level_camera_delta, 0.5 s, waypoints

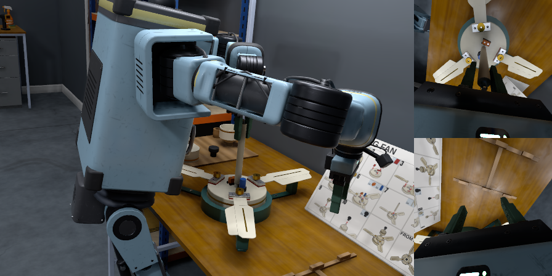R 349 463 908, 0 100 0, -49 0 -87, 74. L 135 419 1223, -1 100 1, 75 0 66, 29. Base. Camera 668, 2 34 94, 100 -6 0

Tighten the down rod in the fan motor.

R500499500500500500500 L500500500501370499500 B500500500
